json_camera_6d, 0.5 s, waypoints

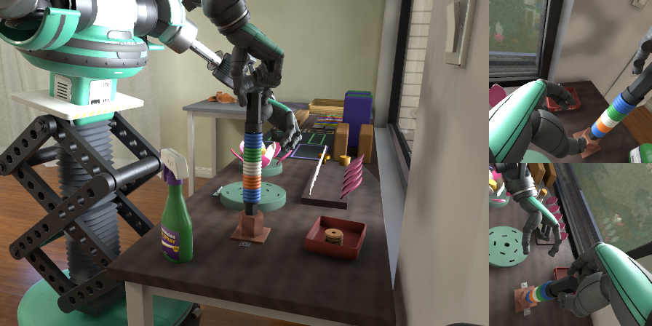R 18 -120 749, -2 97 26, 83 -12 54, 18, tips 15 24 124, 15 70 125, 6 44 74, -10 40 66, -21 39 60. L 53 -45 872, -32 78 -54, -92 -13 36, 55, tips 15 -12 124, 24 -81 125, 6 -82 126, -10 -40 66, -21 -39 60. Base. Camera 370, 2 -96 -28
{"right": {"position": [0.018, -0.120, 0.749], "rotation": [-0.552, -0.230, 0.801, 0.833, -0.124, 0.538], "gripper": 0.018, "thumb": [0.015, 0.024, 0.124], "index": [0.015, 0.070, 0.125], "middle": [0.006, 0.044, 0.074], "ring": [-0.010, 0.040, 0.066], "little": [-0.021, 0.039, 0.060]}, "left": {"position": [0.053, -0.045, 0.872], "rotation": [-0.213, -0.614, -0.760, -0.922, -0.130, 0.364], "gripper": 0.055, "thumb": [0.015, -0.012, 0.124], "index": [0.024, -0.081, 0.125], "middle": [0.006, -0.082, 0.126], "ring": [-0.010, -0.040, 0.066], "little": [-0.021, -0.039, 0.060]}, "base": [0.000, 0.000, 0.000]}

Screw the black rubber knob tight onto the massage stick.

{"right": {"position": [0.018, -0.118, 0.747], "rotation": [-0.999, -0.017, -0.044, -0.038, -0.265, 0.963], "gripper": 0.018, "thumb": [0.015, 0.023, 0.124], "index": [0.015, 0.070, 0.125], "middle": [0.006, 0.044, 0.074], "ring": [-0.010, 0.040, 0.065], "little": [-0.021, 0.039, 0.060]}, "left": {"position": [0.054, -0.045, 0.872], "rotation": [-0.216, -0.610, -0.762, -0.922, -0.129, 0.365], "gripper": 0.056, "thumb": [0.015, -0.012, 0.124], "index": [0.024, -0.082, 0.125], "middle": [0.006, -0.082, 0.126], "ring": [-0.010, -0.040, 0.066], "little": [-0.021, -0.039, 0.060]}, "base": [0.000, 0.000, 0.000]}
